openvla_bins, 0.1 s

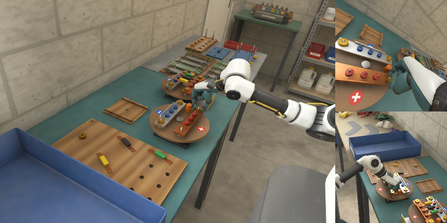R 121 -17 967, -14 81 57, -65 -51 56, 7, tips 8 32 123, 17 62 125, 7 45 63, -10 42 56, -22 41 51. Base. Camera 598, 12 -82 -56

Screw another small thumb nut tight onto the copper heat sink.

128 128 128 129 133 130 0 129 128 128 128 128 128 128 128 128 128 128 128 128 128 128 128 128 128
